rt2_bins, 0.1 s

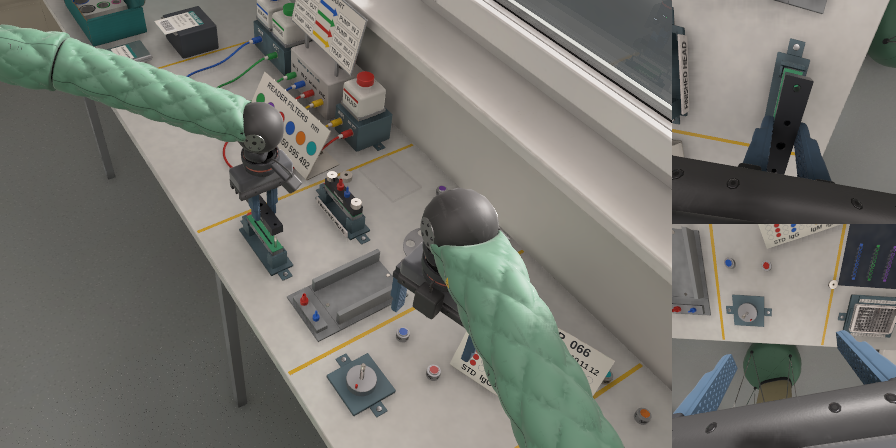R 656 -259 295, 0 0 -100, 0 -100 0, 110. L 766 194 117, 0 0 -100, -96 28 0, 24. Camera 154 -476 1072, 53 42 -74, 66 -75 4

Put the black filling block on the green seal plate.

0 128 128 128 128 128 128 0 128 128 126 128 128 128 254
